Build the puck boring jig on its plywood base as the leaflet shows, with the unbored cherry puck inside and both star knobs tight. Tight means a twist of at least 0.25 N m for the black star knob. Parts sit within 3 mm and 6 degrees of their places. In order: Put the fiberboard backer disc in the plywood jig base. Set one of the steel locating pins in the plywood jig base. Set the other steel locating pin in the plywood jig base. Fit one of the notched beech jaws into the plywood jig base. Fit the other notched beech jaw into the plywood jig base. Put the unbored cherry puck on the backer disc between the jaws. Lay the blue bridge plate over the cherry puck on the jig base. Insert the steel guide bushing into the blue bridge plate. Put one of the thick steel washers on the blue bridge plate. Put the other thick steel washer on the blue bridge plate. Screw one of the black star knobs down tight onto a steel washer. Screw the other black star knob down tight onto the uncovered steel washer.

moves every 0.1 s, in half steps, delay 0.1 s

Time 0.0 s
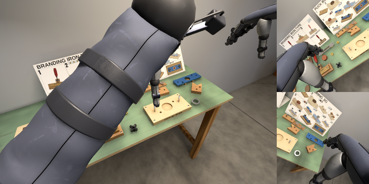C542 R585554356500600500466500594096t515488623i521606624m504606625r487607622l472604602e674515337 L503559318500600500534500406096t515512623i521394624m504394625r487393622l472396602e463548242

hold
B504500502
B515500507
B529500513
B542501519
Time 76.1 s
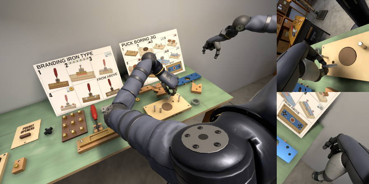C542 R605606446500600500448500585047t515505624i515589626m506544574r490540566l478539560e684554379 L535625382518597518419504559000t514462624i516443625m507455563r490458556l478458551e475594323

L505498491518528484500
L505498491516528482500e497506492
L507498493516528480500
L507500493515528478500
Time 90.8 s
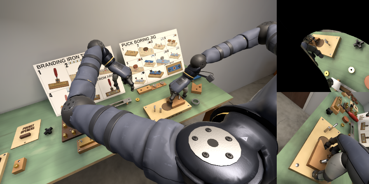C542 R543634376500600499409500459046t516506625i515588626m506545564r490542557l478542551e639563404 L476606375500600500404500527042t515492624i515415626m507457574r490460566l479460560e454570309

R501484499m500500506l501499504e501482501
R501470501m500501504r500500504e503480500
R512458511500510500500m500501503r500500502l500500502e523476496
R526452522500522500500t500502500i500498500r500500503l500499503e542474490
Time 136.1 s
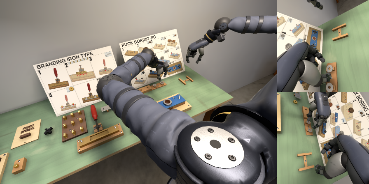C542 R574606429500600500402500522020t515523624i515572625m506543574r490540566l479539560e670554391 L528626422504600504433506426016t516476624i516433625m506457573r490460565l479461559e474570332

L499524507r500500501l500500501
L500510500
L500502500m499500500
hold
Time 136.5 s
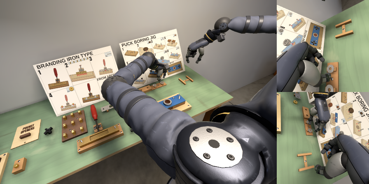C542 R574606429500600500402500522020t515523624i515572625m506543574r490540566l479539560e670554391 L528631424504600505436506423020t515478624i515429625m507457574r490460566l478461560e476572333

L500500500500498500500
L501510499
L503520500501500499500
L503526500
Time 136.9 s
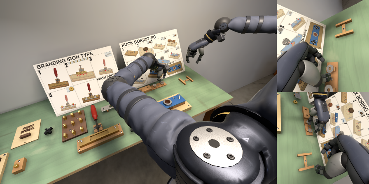C542 R574606429500600500402500522020t515523624i515572625m506543574r490540566l479539560e670554391 L528632424504600505437506423020t515478624i515429625m506457574r490460566l478461560e476573333

L501524501t500498500i500502500
L500524500t500495500i500505500
L500522500
L499512499t500496500i500505500
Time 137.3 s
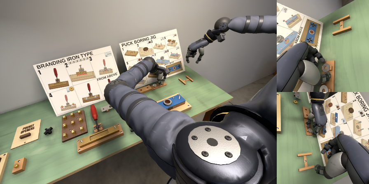C542 R574606429500600500402500522020t515523624i515572625m506543574r490540566l479539560e670554391 L529637424505600505437507423016t515475624i515431625m506457574r490460566l478461560e478576333

Lt500496500i500505500
Li500505500
L500502500t500496500i500505500
Lt500499500i500503499
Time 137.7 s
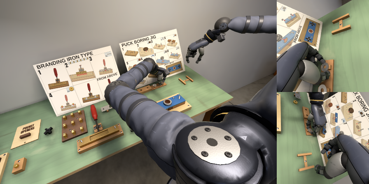C542 R574606429500600500402500522020t515523624i515572625m506543574r490540566l479539560e670554391 L529638424505600505437507423010t515472624i515435626m506457574r490460566l478461560e478577333

Lt501495499i501506498m500499499r500500499l501500499
Lt501490497i502510497m500500497r500500497l501500497
Lt501488497i502511497
L500500500t501488497m500500497r500500497
